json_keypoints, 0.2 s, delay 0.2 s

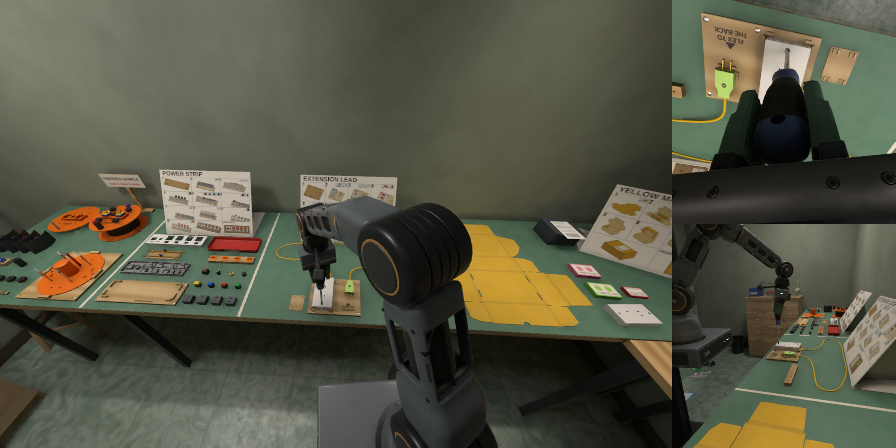R 428 187 201, -17 -4 -98, -26 97 0, 31. Base. Camera 24 161 745, 75 -4 -65, -6 -100 0
{"arm": {"points": [448.9, 192.3, 318.8, 434.8, 162.1, 200.7, 421.6, 211.7, 200.7]}, "base": [0.0, 0.0, 0.000]}

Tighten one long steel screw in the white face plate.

{"arm": {"points": [445.0, 175.2, 315.9, 415.9, 170.6, 197.7, 441.0, 204.2, 197.6]}}
